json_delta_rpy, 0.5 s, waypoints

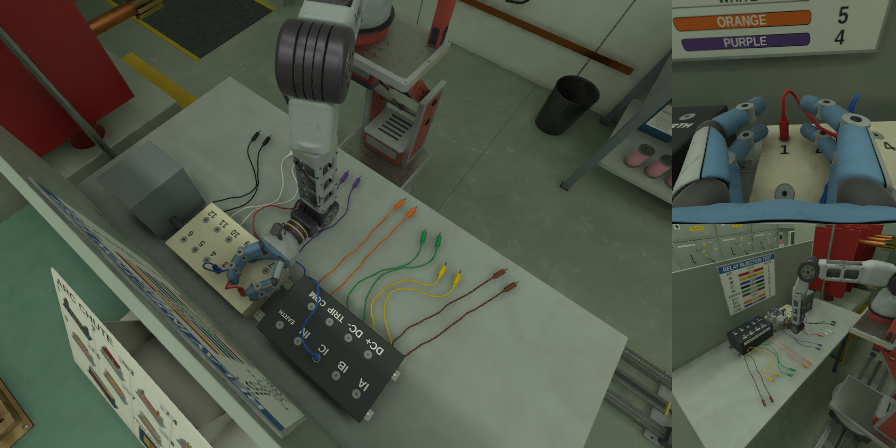R 815 211 106, 100 0 0, 0 -100 -2, 37, tips 18 -27 147, 18 26 147, -18 28 147, -18 -28 147. Base. Camera 862 500 830, -36 -28 -89, -64 77 1

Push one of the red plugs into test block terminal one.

{"arm": {"position": {"x": -72.6, "y": -3.1, "z": 18.8}, "rotation": {"roll": -3.6, "pitch": 8.0, "yaw": 6.3}, "grip": 0.32, "thumb": {"thumb_x": 0.0, "thumb_y": -0.8, "thumb_z": 0.1}, "index": {"index_x": 0.0, "index_y": 1.8, "index_z": 0.4}, "middle": {"middle_x": 0.0, "middle_y": 0.4, "middle_z": -0.4}, "ring": {"ring_x": 0.0, "ring_y": -0.3, "ring_z": -0.4}}}
